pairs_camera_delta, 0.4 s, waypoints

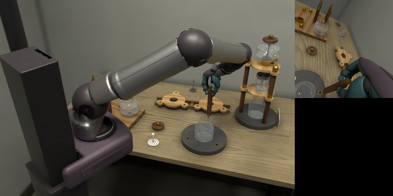R 265 -25 1256, 4 85 52, -58 -41 71, 12, tips 15 32 124, 24 59 125, 6 60 125, -10 43 56, -22 42 51. Base. Camera 848, -3 -85 -52

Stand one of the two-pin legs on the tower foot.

position x=+1 y=+33 z=+21 rotation rx=-0.1 ry=+0.1 rz=-0.1 grip=-12 thumb thumb_x=+1 thumb_y=+10 thumb_z=-2 index index_x=-1 index_y=-5 index_z=-2 middle middle_x=+0 middle_y=-5 middle_z=-1 ring ring_x=+0 ring_y=-1 ring_z=+0 little little_x=+1 little_y=-1 little_z=+0 | base forward=+0 left=+0 turn_left=+0.0
